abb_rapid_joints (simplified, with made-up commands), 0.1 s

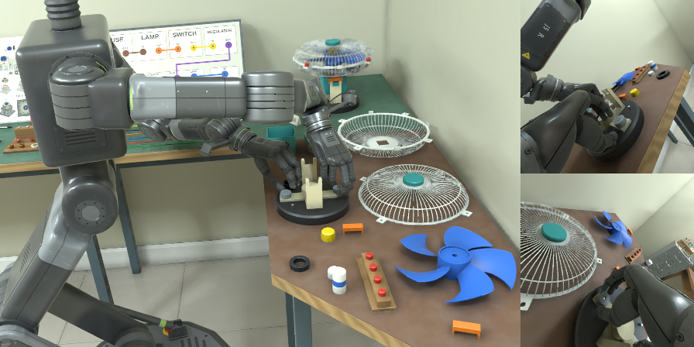R joints 87 14 -108 74 -111 100 -37, 529 -149 47, 0 0 -100, 17 -99 0, 28, tips 15 25 124, 24 68 125, 6 68 125, -10 41 60, -21 39 55. L joints 26 20 -57 109 14 -34 19, 418 -101 50, 35 -45 -82, -51 65 -57, 29, tips 14 -25 124, 24 -69 125, 6 -69 126, -10 -40 66, -21 -39 60. Torso joints 315. Camera 110 -1194 688, 19 86 -47, 96 -26 -7
T_ROB_R: MoveAbsJ [87.3,14.4,-108.5,74.3,-111.4,99.7,-37.2], v10, fine, tool0;
T_ROB_R: g_MoveTo 28.2;
T_ROB_R: Set_thumb [14.5,24.9,124.0];
T_ROB_R: Set_index [23.6,67.9,125.4];
T_ROB_R: Set_middle [5.9,68.2,124.9];
T_ROB_R: Set_ring [-9.8,41.0,60.3];
T_ROB_R: Set_little [-21.3,38.8,55.1];
T_ROB_L: MoveAbsJ [26.4,20.2,-57.3,108.9,14.4,-34.0,18.6], v10, fine, tool0;
T_ROB_L: g_MoveTo 28.9;
T_ROB_L: Set_thumb [14.5,-25.1,124.2];
T_ROB_L: Set_index [23.7,-68.9,125.4];
T_ROB_L: Set_middle [6.4,-69.1,125.6];
T_ROB_L: Set_ring [-10.1,-40.5,65.8];
T_ROB_L: Set_little [-21.4,-39.0,60.0];
Set_torso [314.7];

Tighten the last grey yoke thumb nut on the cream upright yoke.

T_ROB_R: MoveAbsJ [90.5,20.5,-112.7,87.5,-120.4,89.3,-50.8], v600, fine, tool0;
T_ROB_R: g_MoveTo 28.4;
T_ROB_R: Set_thumb [14.6,25.0,123.9];
T_ROB_R: Set_index [23.6,68.0,125.3];
T_ROB_R: Set_middle [5.9,68.3,124.9];
T_ROB_R: Set_ring [-9.9,40.1,63.4];
T_ROB_R: Set_little [-21.4,38.7,57.8];
T_ROB_L: MoveAbsJ [25.9,20.2,-57.5,108.2,14.2,-33.6,18.6], v80, fine, tool0;
T_ROB_L: g_MoveTo 46.4;
T_ROB_L: Set_thumb [16.0,-7.4,125.0];
T_ROB_L: Set_index [23.8,-68.9,125.5];
T_ROB_L: Set_middle [6.4,-69.2,125.6];
T_ROB_L: Set_ring [-10.2,-40.4,65.1];
T_ROB_L: Set_little [-21.0,-38.9,59.6];
